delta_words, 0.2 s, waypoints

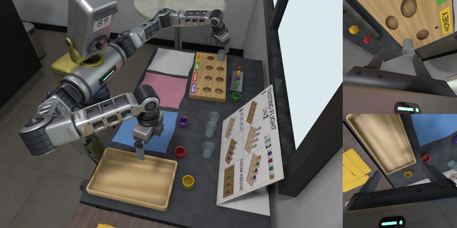R -62 670 488, 0 100 0, 43 0 90, 110. L 299 741 1212, 33 92 21, -50 -2 87, 72. Base. Camera 1665, 1 73 68, 100 -1 0

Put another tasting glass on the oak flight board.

R right 0 L left 10 down 1 near 43 tipright 1 B500500500
